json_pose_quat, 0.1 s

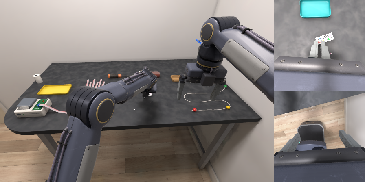R 445 -185 241, 0 0 -100, 0 -100 0, 110. L 685 -2 54, 57 3 -82, 2 -100 -2, 7. Camera 59 5 558, 79 5 -62, 7 -100 0
{"right": {"position": [0.445, -0.185, 0.241], "rotation": [0.001, -1.000, 0.000, 0.001], "gripper": 0.110}, "left": {"position": [0.685, -0.002, 0.054], "rotation": [0.012, -0.954, -0.005, -0.300], "gripper": 0.007}}

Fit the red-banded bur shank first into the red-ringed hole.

{"right": {"position": [0.445, -0.186, 0.241], "rotation": [0.000, -1.000, 0.000, 0.001]}, "left": {"position": [0.677, -0.002, 0.077], "rotation": [0.008, -0.954, -0.006, -0.300], "gripper": 0.046}}
